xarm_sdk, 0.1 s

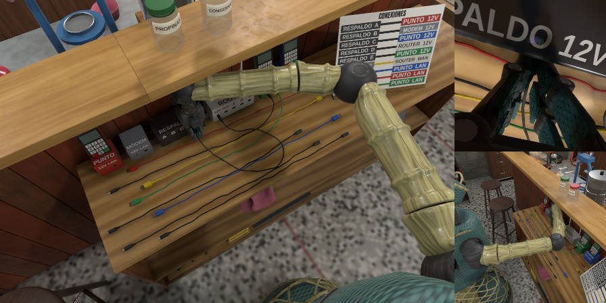R 845 -34 50, -2 0 -100, -11 -99 0, 11. Base. Camera 293 190 958, 40 -26 -88, -59 -81 -3
arm.set_servo_cartesian([845.5, -34.4, 49.9, 179.8, 0.9, -6.3])
arm.set_gripper_position(80)
base.move(0.0, 0.0, 0.0)

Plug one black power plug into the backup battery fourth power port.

arm.set_servo_cartesian([853.8, -35.1, 48.5, 180.0, 0.2, -6.2])
arm.set_gripper_position(3)
base.move(0.1, 0.0, 0.0)
